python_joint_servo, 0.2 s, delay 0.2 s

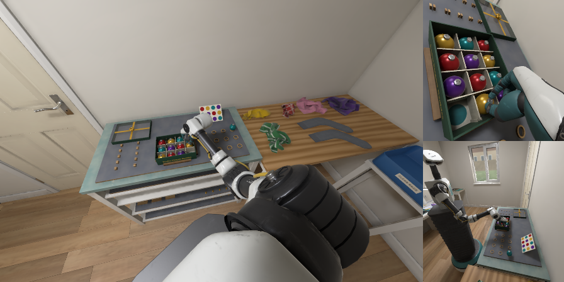R joints 22 18 83 28 -70 -18, 552 -326 73, 0 0 -100, 96 26 0, 1, tips 15 35 124, 16 57 125, 6 45 63, -10 43 55, -22 42 51. Torso joints 447. Base. Head -42 49. Camera 50 -57 717, 49 -44 -75, -67 -74 0
arm.servo_j([0.383, 0.316, 1.450, 0.497, -1.225, -0.314])
arm.gripper.move(0.001)
arm.move_thumb(0.015, 0.035, 0.124)
arm.move_index(0.016, 0.057, 0.125)
arm.move_middle(0.006, 0.045, 0.063)
arm.move_ring(-0.010, 0.043, 0.055)
arm.move_little(-0.022, 0.042, 0.051)
torso.move(0.447)
base.move(0.000, 0.000, 0.000)
head.move(-0.732, 0.851)

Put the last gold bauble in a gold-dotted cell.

arm.servo_j([0.389, 0.340, 1.502, 0.508, -1.276, -0.280])
arm.gripper.move(0.007)
arm.move_thumb(0.015, 0.031, 0.124)
arm.move_index(0.016, 0.061, 0.125)
arm.move_middle(0.006, 0.045, 0.064)
arm.move_ring(-0.010, 0.043, 0.056)
